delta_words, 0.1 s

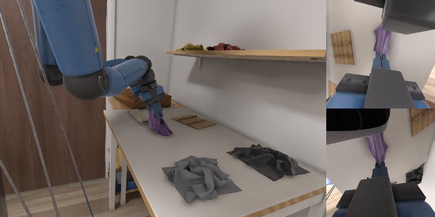R 3 234 784, 38 91 17, 83 -41 38, 3. L -43 231 880, 46 88 -10, -83 39 -39, 6. Base. Camera 336, 2 25 97, 100 -8 0

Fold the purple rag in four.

R left 11 down 11 near 4 close 1 L left 10 down 10 near 5 open 1 B500500500
